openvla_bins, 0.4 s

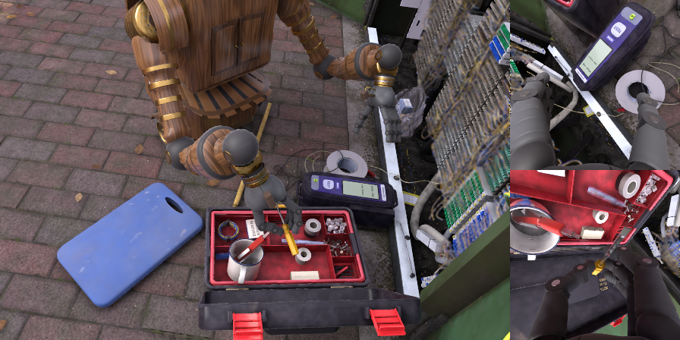R 64 137 893, 40 79 47, 87 -49 8, 9, tips 0 -8 145, 23 21 146, 0 19 150, -23 21 147. L 379 -117 1199, -10 96 25, -54 -26 80, 126, tips 0 76 145, 23 -74 147, 0 -74 147, -23 -74 147. Camera 1097, 8 -64 -77

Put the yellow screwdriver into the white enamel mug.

112 120 124 170 207 152 0 128 128 128 128 128 128 128 128 128 128 128 128 128 127 128 128 128 128 255 128 128 128 128 128 128 128 128 128 128 128 128
